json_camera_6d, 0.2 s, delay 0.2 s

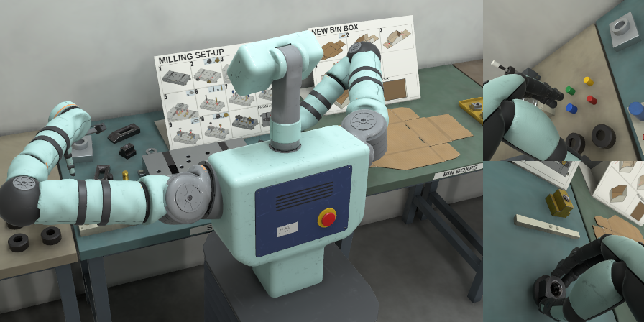R 148 17 1831, -5 80 60, 40 -54 75, 22, tips 13 20 105, 20 55 106, 5 56 106. L -450 5 1516, -5 80 60, 72 44 -54, 81, tips 13 10 103, 18 -89 104, 3 -90 105. Base. Camera 1135, 4 -80 -60
{"right": {"position": [0.148, 0.017, 1.831], "rotation": [-0.917, -0.273, 0.292, 0.397, -0.535, 0.746], "gripper": 0.022, "thumb": [0.013, 0.020, 0.105], "index": [0.020, 0.055, 0.106], "middle": [0.005, 0.056, 0.106]}, "left": {"position": [-0.450, 0.005, 1.516], "rotation": [0.696, -0.403, 0.594, 0.716, 0.444, -0.539], "gripper": 0.081, "thumb": [0.013, 0.010, 0.103], "index": [0.018, -0.089, 0.104], "middle": [0.003, -0.090, 0.105]}, "base": [0.000, 0.000, 0.000]}

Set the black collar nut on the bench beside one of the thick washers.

{"right": {"position": [0.147, 0.020, 1.832], "rotation": [-0.917, -0.273, 0.291, 0.396, -0.535, 0.746], "gripper": 0.007, "thumb": [0.014, 0.033, 0.102], "index": [0.019, 0.050, 0.104], "middle": [0.005, 0.046, 0.102]}, "left": {"position": [-0.450, 0.006, 1.517], "rotation": [0.696, -0.403, 0.594, 0.716, 0.444, -0.539], "gripper": 0.081, "thumb": [0.013, 0.010, 0.103], "index": [0.018, -0.089, 0.104], "middle": [0.003, -0.089, 0.105]}, "base": [0.000, 0.000, 0.000]}
